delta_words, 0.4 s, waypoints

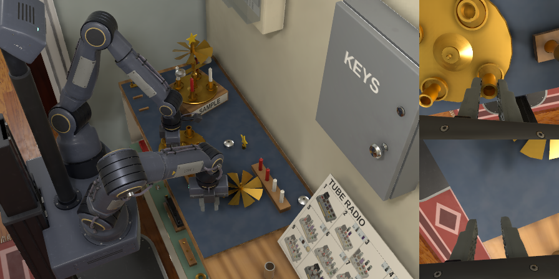R -34 1252 902, 0 100 1, 100 0 6, 29. L -158 1313 1192, -1 100 1, 6 1 -100, 19. Base. Camera 1386, -2 73 69, 100 3 0

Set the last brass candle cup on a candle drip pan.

R tipaway 0 L down 14 tipaway 0 close 8
